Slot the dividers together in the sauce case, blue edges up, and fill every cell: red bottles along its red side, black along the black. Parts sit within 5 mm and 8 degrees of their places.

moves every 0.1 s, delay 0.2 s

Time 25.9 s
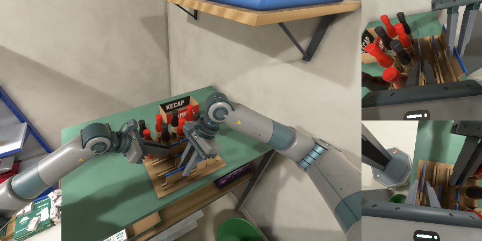C543 R504641331464591481454500589022e604611324 L488641354568565535546500411015e376623286 E495542

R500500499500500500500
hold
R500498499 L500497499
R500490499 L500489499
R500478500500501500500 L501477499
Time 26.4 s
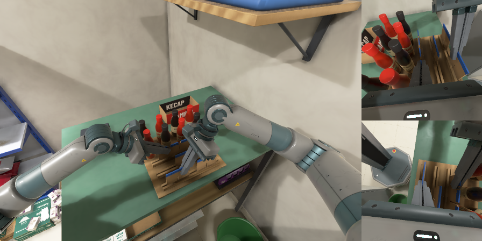C543 R503641331464591481453500588002e604611324 L489641355568565535546500411002e377624286 E495542

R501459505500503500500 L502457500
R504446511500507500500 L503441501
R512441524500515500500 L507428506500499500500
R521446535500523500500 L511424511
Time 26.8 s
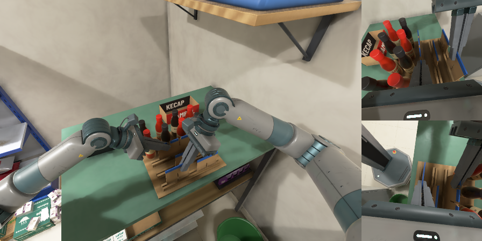C543 R504631333464592482456500590003e603605327 L489631355568565535546500411002e377619291 E495542

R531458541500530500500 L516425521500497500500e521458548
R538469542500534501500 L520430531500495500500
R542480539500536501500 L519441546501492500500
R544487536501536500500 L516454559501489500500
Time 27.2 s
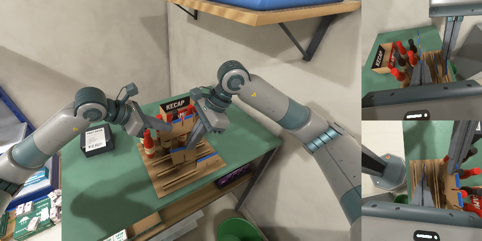C543 R513616346460591495488500599002e610596328 L494605363566565537549499413002e383607306 E495542

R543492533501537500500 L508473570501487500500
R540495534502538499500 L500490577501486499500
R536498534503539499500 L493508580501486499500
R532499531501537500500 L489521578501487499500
